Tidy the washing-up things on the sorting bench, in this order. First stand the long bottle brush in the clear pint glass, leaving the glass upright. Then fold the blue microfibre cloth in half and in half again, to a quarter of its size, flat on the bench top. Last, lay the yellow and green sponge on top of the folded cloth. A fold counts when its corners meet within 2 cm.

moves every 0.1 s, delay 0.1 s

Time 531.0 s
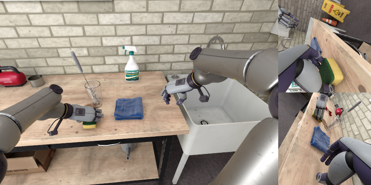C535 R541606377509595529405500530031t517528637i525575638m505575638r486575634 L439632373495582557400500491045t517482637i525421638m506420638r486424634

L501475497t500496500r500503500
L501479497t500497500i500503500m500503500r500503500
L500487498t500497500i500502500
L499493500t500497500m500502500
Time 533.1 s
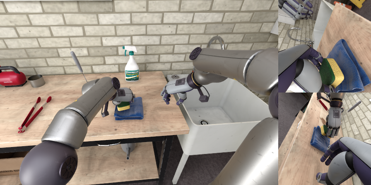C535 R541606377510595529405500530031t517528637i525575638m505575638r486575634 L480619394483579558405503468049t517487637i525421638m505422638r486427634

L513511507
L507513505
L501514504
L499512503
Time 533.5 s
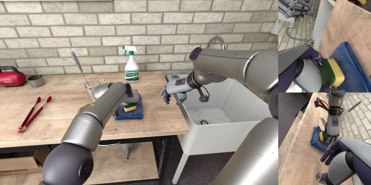C535 R541606377509595529405500530031t517528637i525575638m506575638r486575634 L486624398481578559406503465049t517487637i525421638m506422638r486427634

L499508502
L500505501
L500502500
hold
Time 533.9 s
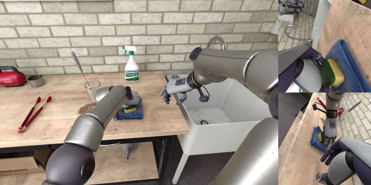C535 R541606377509595529405500530031t517528637i525575638m506575638r486575634 L486628399481578559406503465049t517487637i525421638m506422638r486427634

hold
Lt500497500i500501500m500499500r500498500
Lt500504500i501490501m500489501r499486501
Lt500512500i502479500m500478500r498478501
Lt500514499i502478499m500477499r498473499
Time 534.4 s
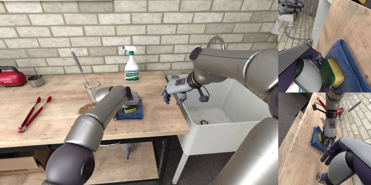C535 R541606377509595529405500530031t517528637i525575638m506575638r486575634 L486628399481578559406503465054t517488637i525418639m506418639r486423635

Li502484499m500483499
Li501493499m500493499r499489498
Lm500498500
Lr500498500
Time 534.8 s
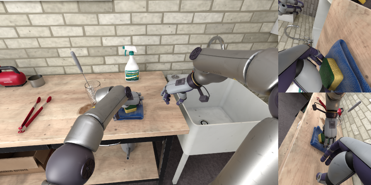C535 R541606377509595529405500530031t517528637i525575638m505575638r486575634 L486628399481578559406503465089t517501637i527396638m506395638r484397634

hold
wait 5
L500497498
L501491495
L502485491
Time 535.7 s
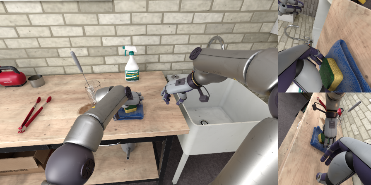C535 R541606377509595529405500530031t517528637i525575638m506575638r486575634 L486628398481578559406503465091t517502636i527395638m505395638r483395634

L502480486499500500500
L498477478497500499500
L494478469494500498500
L490480462493500498500
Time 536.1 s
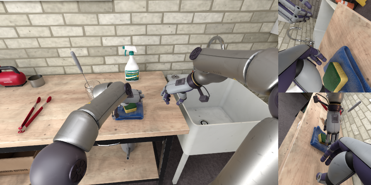C535 R541606377509595529405500530031t517528637i525575638m506575638r486575634 L486620392481579558406503465091t517502636i527395638m506395638r483395634

L487481458491500498500
L483482457490500497500
L478485459490500497500
L473487460489500497500
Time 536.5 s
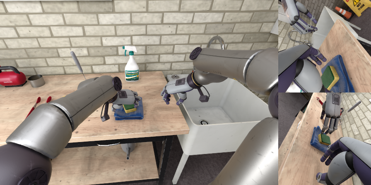C535 R541606377509595529405500530031t517528637i525575638m505575638r486575634 L481612373485586548406503465091t517502636i527395638m506395638r483395634

L469489461489500497500
L468491463489500497500
L468491465489500497500
L473492471491500498500
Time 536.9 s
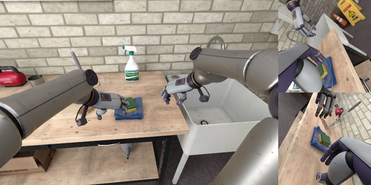C535 R541606377509595529405500530031t517528637i525575638m505575638r486575634 L469607355489593535406502465091t517502636i527395638m505395638r483395634

L482494480494500499500
L490497489496500499500
L496499496
hold
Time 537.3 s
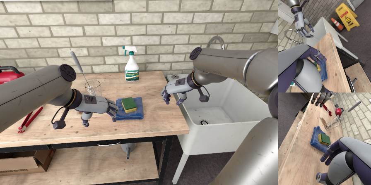C535 R541606377509595529405500530031t517528637i525575638m506575638r486575634 L461604345492596526406502465091t517502636i527395638m505395638r483395634

hold
hold
hold
hold
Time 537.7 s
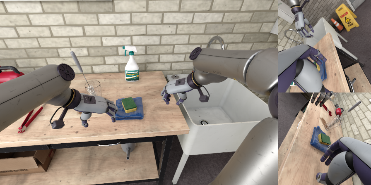C535 R541606377509595529405500530031t517528637i525575638m505575638r486575634 L461604345492596526406502465091t517502636i527395638m505395638r483395634

hold
hold
hold
hold
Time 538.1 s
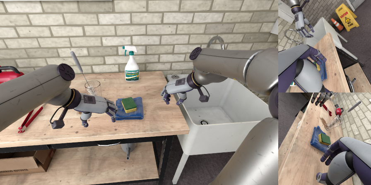C535 R541606377509595529405500530031t517528637i525575638m505575638r486575634 L461604345492596526406502465091t517502636i527395638m506395638r483395634

done
